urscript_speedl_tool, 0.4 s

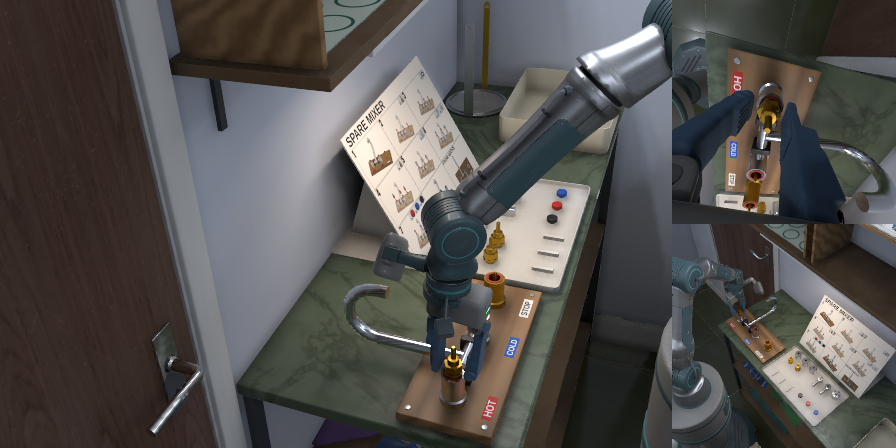R 97 832 877, -6 100 3, -89 -7 45, 38. Base. Camera 924, -4 55 84, 100 8 0

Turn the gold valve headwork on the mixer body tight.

speedl(in_tool([0.033, -0.016, -0.002, 0.01, 0.13, -2.11]), a=5)
rq_move(148)
set_base([0.000, 0.000, 0.000])
